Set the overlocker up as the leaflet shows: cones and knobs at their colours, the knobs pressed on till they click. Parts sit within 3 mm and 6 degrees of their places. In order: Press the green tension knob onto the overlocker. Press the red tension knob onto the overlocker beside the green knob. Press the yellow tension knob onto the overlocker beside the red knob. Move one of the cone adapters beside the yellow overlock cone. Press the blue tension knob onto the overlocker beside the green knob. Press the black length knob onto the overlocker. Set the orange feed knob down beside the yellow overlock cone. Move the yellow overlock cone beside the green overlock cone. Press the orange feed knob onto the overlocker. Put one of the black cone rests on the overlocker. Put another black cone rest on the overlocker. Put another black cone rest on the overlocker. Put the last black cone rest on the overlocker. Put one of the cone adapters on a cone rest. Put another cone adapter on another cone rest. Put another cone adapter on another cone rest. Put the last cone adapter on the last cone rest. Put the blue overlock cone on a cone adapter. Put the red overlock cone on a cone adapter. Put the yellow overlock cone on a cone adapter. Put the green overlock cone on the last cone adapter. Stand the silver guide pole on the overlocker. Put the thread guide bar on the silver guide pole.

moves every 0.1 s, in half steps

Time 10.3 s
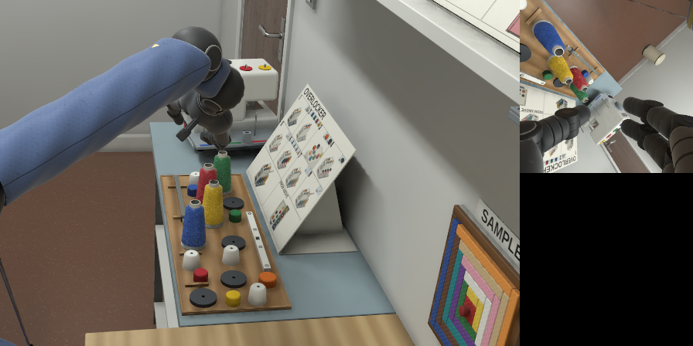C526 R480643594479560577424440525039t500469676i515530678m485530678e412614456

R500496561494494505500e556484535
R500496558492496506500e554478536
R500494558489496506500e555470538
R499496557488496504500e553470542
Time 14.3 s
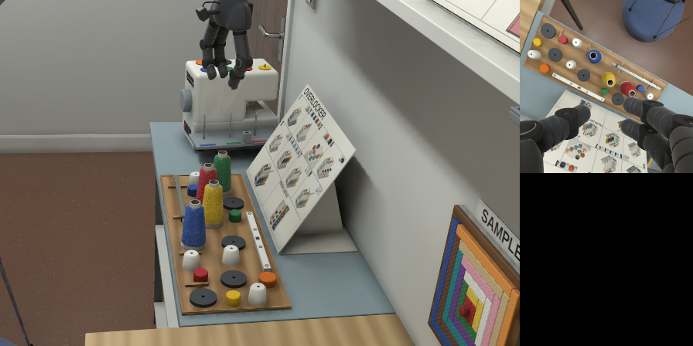C526 R494625623498600503442496582039t500469676i515530678m485530678e434522529

R502488496496504498500e493488511
R502488496496502498500e495490507
R500490497498502497500e495492507
R499492498498502497500
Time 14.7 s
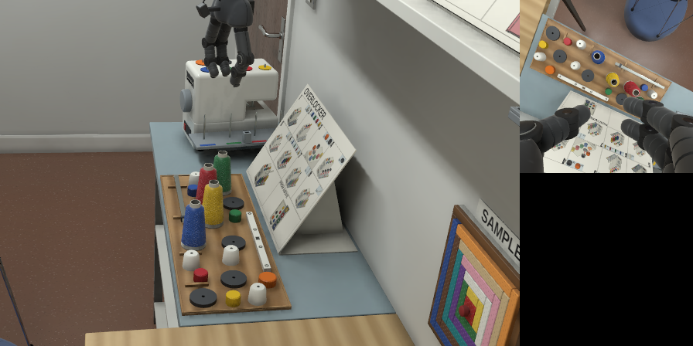C526 R495624621499600501444498583039t500469676i515530678m485530678e432519531

R497494500498502497500
R497496500
hold
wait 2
R497500502
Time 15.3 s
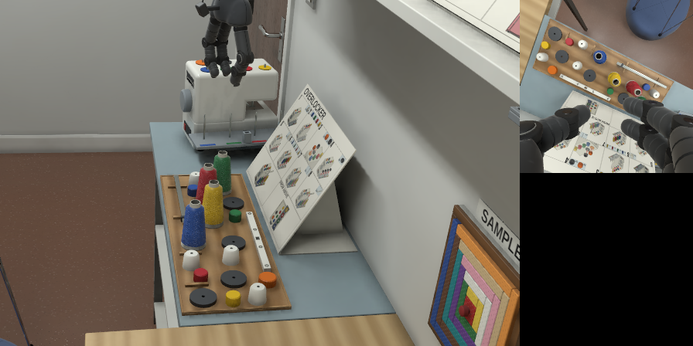C526 R495623621500600500445500583039t500469676i515530678m485530678e431518532

R497510502e504514502
R497524502e504530502
R498536501e503544500
R498546501e506550498
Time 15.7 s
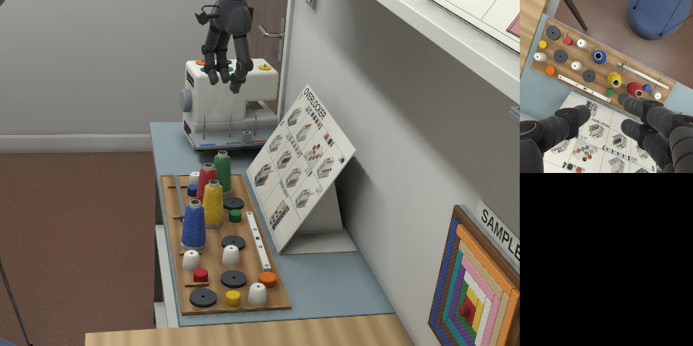C526 R495629621500600500445500583039t500469676i515530678m485530678e431523532

R496548501e509550498
R496544501e507546499
R497538502e504544499
R497536502e504544499
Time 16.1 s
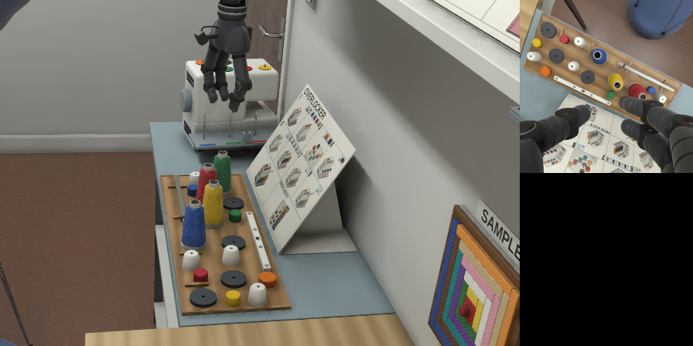C526 R495638621500600500445500583039t500469676i515530678m485530678e432532532

R497534502e503544500
R497538500e503546500
R497540500e504546499
R498538501e504546499
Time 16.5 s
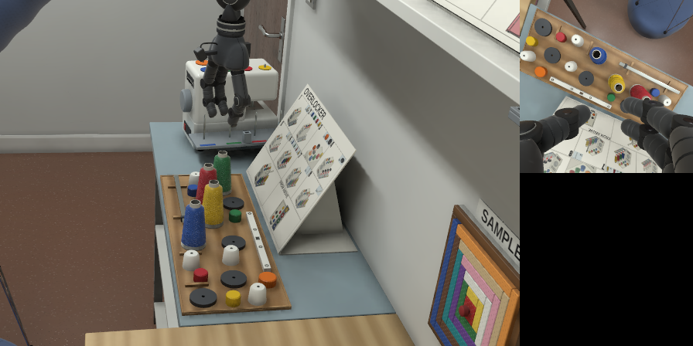C526 R495647621500600500445500583039t500469676i515530678m485530678e432541531

R497536502e504544502
R497536502e503544500
R497532502e501542502
R498520501e498532501
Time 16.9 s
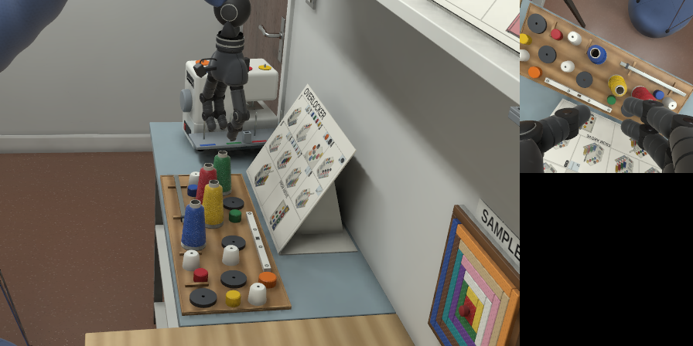C526 R495656621500600500445500583039t500469676i515530678m485530678e432550532

Re501516502
hold
hold
hold
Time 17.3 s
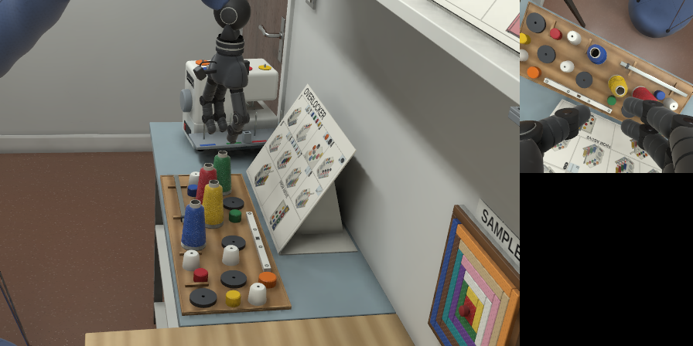C526 R495657621500600500445500583039t500469676i515530678m485530678e431551532

hold
R496498501 B500501499
B502508494
B505520486
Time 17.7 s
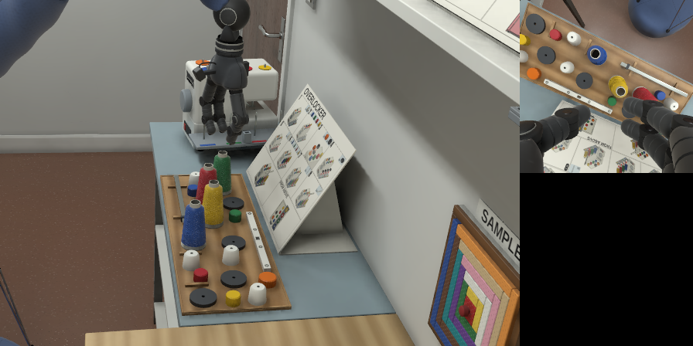C526 R495657620500600501445500584039t500469676i515530678m485530678e431552532

B509533478
B512543471
B514551465
B516557460
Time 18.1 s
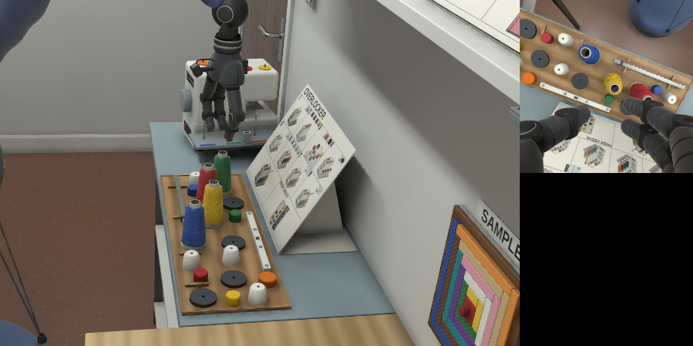C526 R493657625500600500454500589039t500469676i515530678m485530678e423551541

B518561458
B518562458
B516559460
B515553463
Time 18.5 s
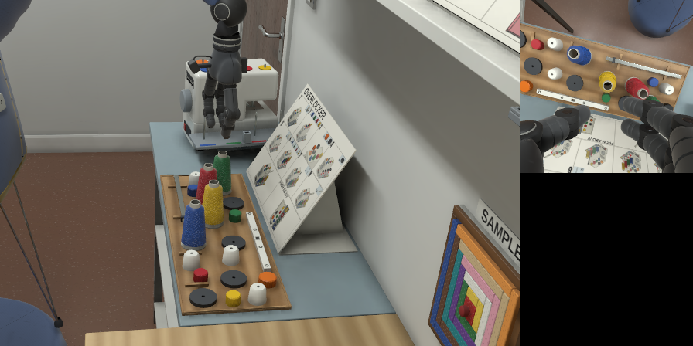C526 R492657629500600500465500594039t500469676i515530678m485530678e412552554

B513545469
R499498498 B509536476
B506524484
B503511493
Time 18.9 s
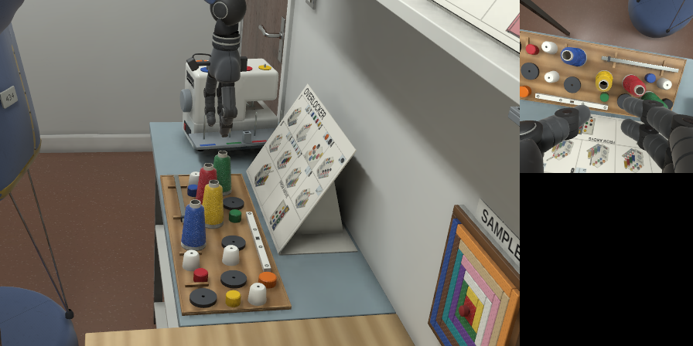C526 R492657631500600500471500596039t500469676i515530678m485530678e406552563

hold
hold
hold
hold
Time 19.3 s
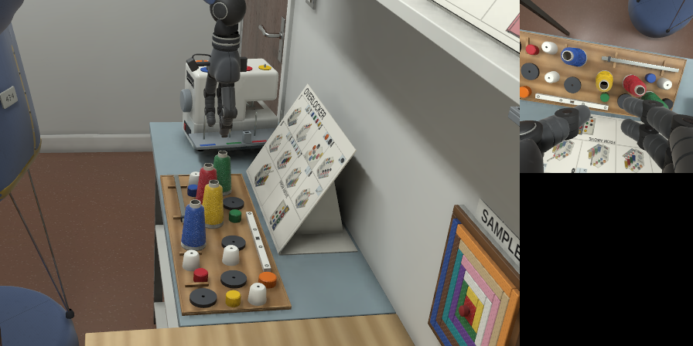C526 R492657631500600500471500596039t500469676i515530678m485530678e406552563

hold
hold
hold
hold
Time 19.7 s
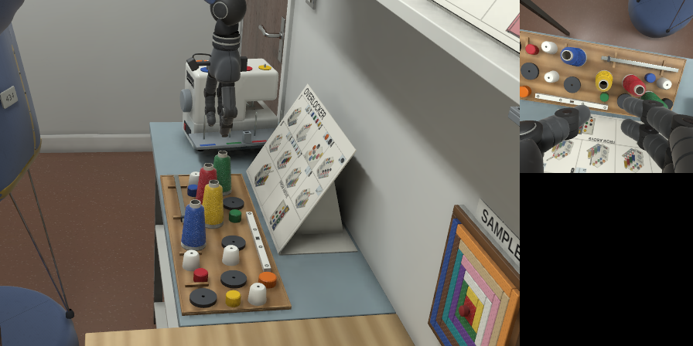C526 R492657631500600500471500596039t500469676i515530678m485530678e406552564

hold
R504500505t500503500i500497500m500497500
R512508506t500505499i500495499m500495499
R522534508t500502500i500497500m500497500
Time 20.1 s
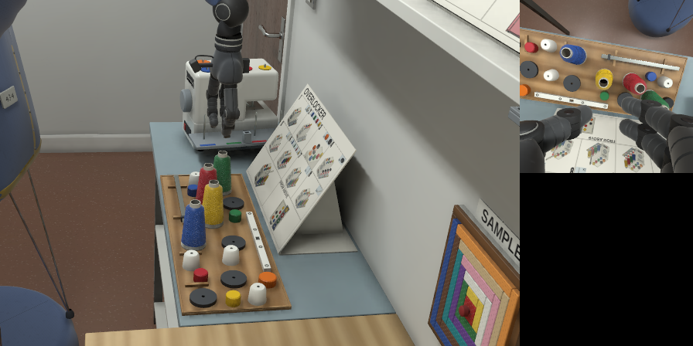C526 R494659632500600500471500596033t500472676i515527678m485527678e407552564

R530562509t500507499i500494499m500494499
R536580510t500499500i500501500m500501500e555538508
R536584510500498500500e555542508
R529570511t500497501e550552496
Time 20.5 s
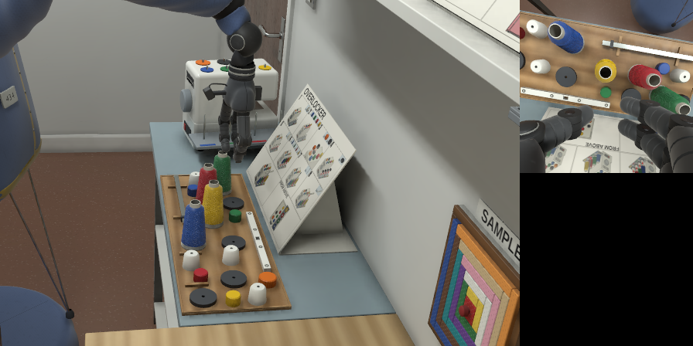C526 R502676633499600500470500595033t500472676i515527678m485527678e418559567

R520552510e543558484
R509524505500500497500e526538485
R500506503e511516491
Re503506495
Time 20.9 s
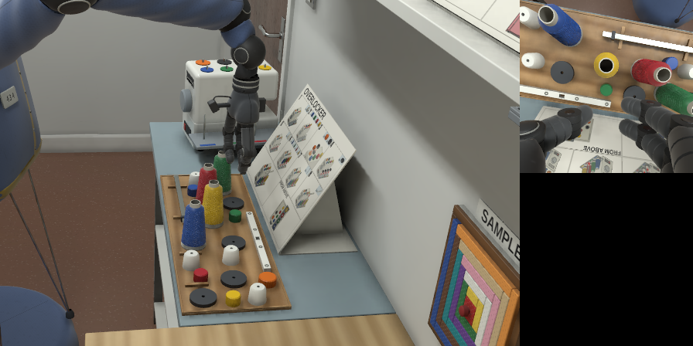C526 R504681634500600500470500595034t500471677i515527678m485527678e424566565

hold
R500502500
R500522500
R499544498
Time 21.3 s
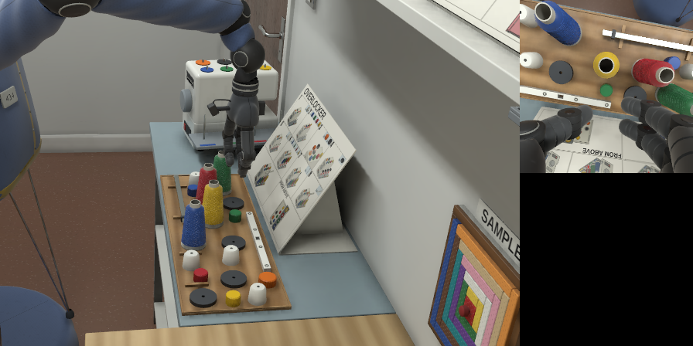C526 R504685634500600500470500595034t500471677i515527678m485527678e424568564

R499564498
R500576500e536568474
R498582501e539574475
R498582501e532560485
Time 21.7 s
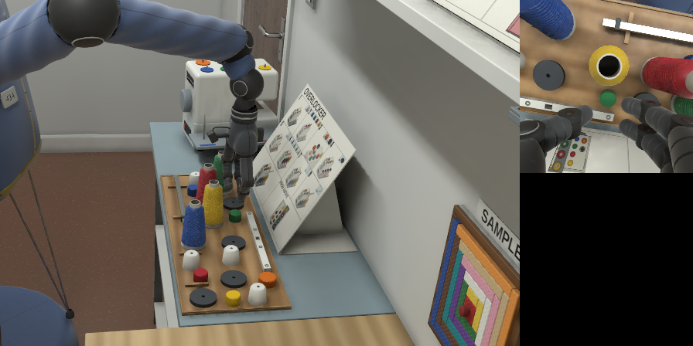C526 R505702633500600500470500595034t500471677i515527678m485527678e431579560

R497574502
R495564504
R497546502
R498530501e514534489
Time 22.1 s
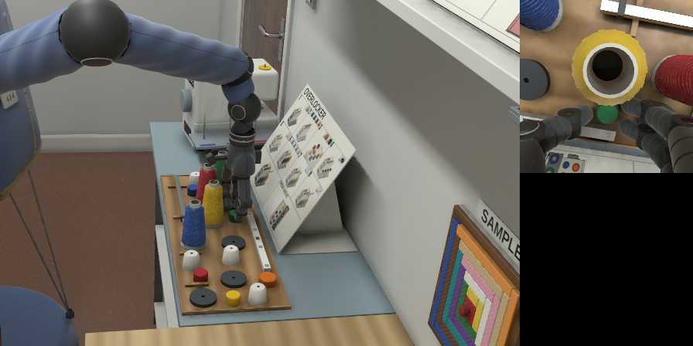C526 R505714634500600500470500595034t500471677i515527678m485527678e436587559

Re509526488
R498500501
hold
hold
R498498501t500504500i500497500m500497500
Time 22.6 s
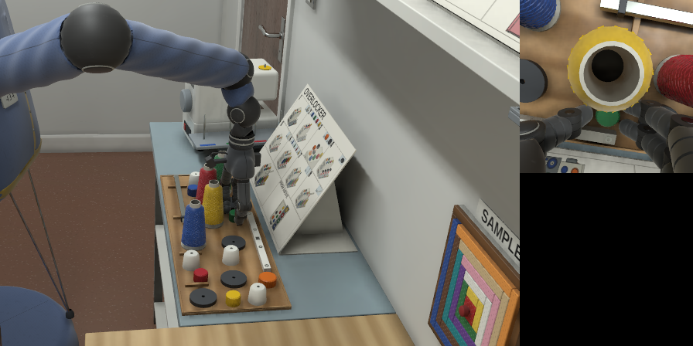C526 R504716633500600500470500595034t500472677i515527678m485527678e437590558

Rt500505500i500496500m500496500
Rt500505500i500496500m500496500
Rt500505500i500496500m500496500
Ri500496500m500496500
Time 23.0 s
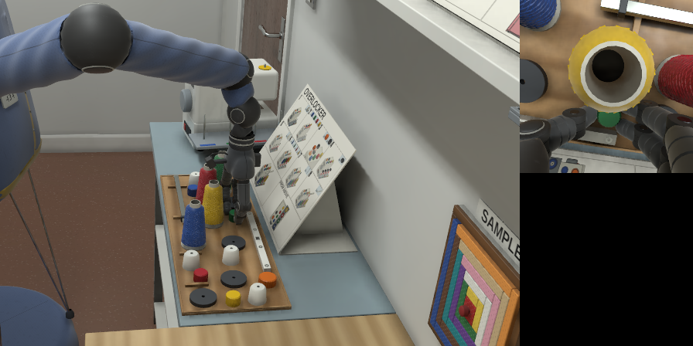C526 R504716633500600500470500595023t500477677i515523678m485523678e437590558

Rt500501500i500501500m500501500
Rt500510496i500493498m500493498
Rt500520491i500485495m500486495
Rt500522490i500482493m500483494
